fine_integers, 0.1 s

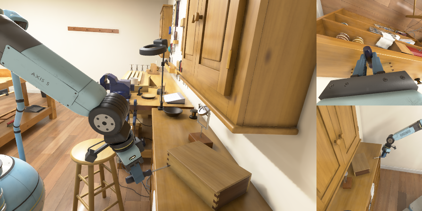R 743 339 100, 9 33 -94, -96 29 1, 21. Camera 1090 24 474, -63 72 -31, 74 67 5
74277,33900,10006,-17007,22868,3086,2057

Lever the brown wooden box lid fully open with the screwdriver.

75382,35405,8250,-17113,22769,2997,0
